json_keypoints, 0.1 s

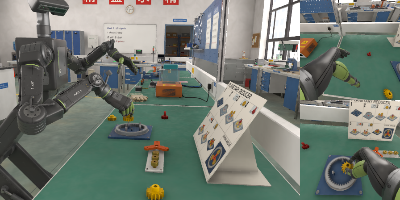R 427 -199 101, 25 46 -85, 89 -46 1, 7, tips 15 32 124, 15 63 125, 7 45 63, -10 42 56, -22 42 51. L 437 272 254, 12 -53 -84, -98 -21 -1, 96, tips 15 12 123, 21 -106 124, 4 -106 125, -13 -107 122, -28 -104 102. Base. Camera 399 -1332 399, 11 97 -20, 99 -11 2
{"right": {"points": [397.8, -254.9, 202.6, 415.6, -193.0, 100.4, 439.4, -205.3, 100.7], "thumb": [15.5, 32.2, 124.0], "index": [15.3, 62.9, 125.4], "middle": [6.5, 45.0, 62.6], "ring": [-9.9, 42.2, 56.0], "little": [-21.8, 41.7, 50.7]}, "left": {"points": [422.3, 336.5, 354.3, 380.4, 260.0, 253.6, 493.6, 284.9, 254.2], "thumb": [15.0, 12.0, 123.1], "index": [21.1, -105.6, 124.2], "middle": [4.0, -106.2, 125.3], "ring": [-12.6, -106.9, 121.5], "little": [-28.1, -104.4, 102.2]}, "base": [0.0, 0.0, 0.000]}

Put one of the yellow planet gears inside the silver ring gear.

{"right": {"points": [396.3, -258.0, 199.8, 418.1, -198.1, 97.7, 435.7, -207.6, 97.9], "thumb": [17.3, 48.7, 118.9], "index": [18.2, 47.2, 119.5], "middle": [6.5, 45.1, 62.6], "ring": [-10.4, 41.6, 56.7], "little": [-21.1, 40.9, 51.1]}, "left": {"points": [422.6, 336.5, 354.1, 380.7, 260.0, 253.3, 494.0, 285.0, 254.0]}, "base": [0.0, 0.1, 0.000]}
